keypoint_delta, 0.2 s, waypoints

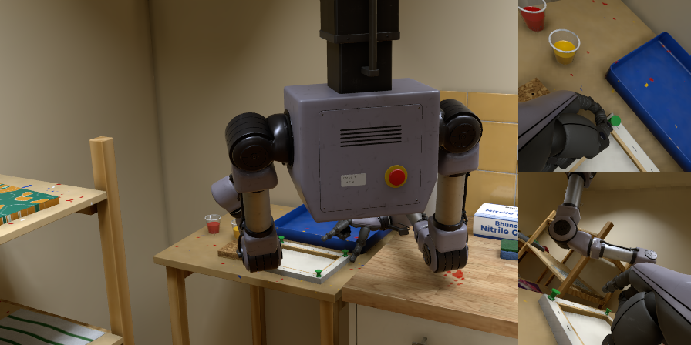R 189 780 1851, -65 73 -20, -71 -68 -16, 71, tips 15 -12 123, 26 104 125, 5 44 74, -11 40 66, -27 37 59. L 18 781 1955, 82 55 -14, 29 -62 -73, 0, tips 33 -78 94, 27 -111 121, 5 -40 64, -11 -38 59, -27 -36 54. Base. Camera 837, -1 29 96, 100 4 0

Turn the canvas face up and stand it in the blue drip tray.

R490504507503503501496497500t500501500i500501500m500500500r500499500l500500500 L510514493499501502499501502t501500500i500500500m500500500r500500500l500500500 B500500500
